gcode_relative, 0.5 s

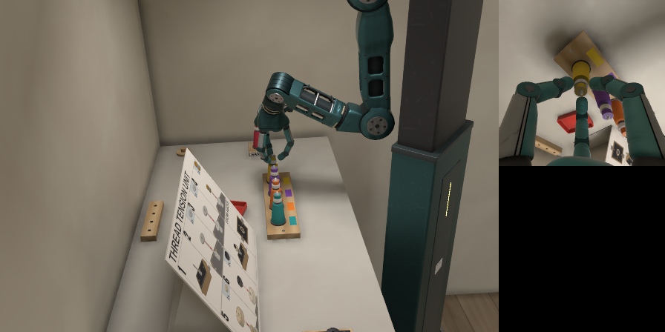R 311 84 106, 0 0 -100, -86 50 0, 27, tips 0 -22 152, 18 10 151, -20 11 152. Base. Camera -536 1158 822, 58 -66 -48, -77 -63 -6

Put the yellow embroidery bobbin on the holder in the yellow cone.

G91 G1 X-0.1 Y0.0 Z4.9 A0.0 B0.0 C0.0 S42.5
M100 (thumb) 0.0 -9.3 0.8
M100 (index) 7.8 4.5 0.4
M100 (middle) -7.3 4.5 0.1
